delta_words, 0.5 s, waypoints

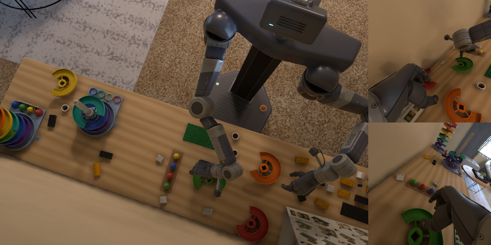R 67 1440 51, -11 98 -18, -93 -4 35, 31, tips 15 15 124, 15 79 125, 6 43 74, -10 40 66, -21 39 60. L 431 1252 26, -25 96 12, 68 8 73, 28, tips 15 -17 125, 15 -76 126, 7 -44 74, -10 -40 66, -21 -39 60. Base. Camera 2250, 0 98 21, 100 0 0

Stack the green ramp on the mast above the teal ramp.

R right 0 tipaway 0 close 1t500500500i500500500m500501499r500500500l500500500 L near 1 tipaway 0 open 1t500500500i500501500m500500500r500500500l500499500 B484586500
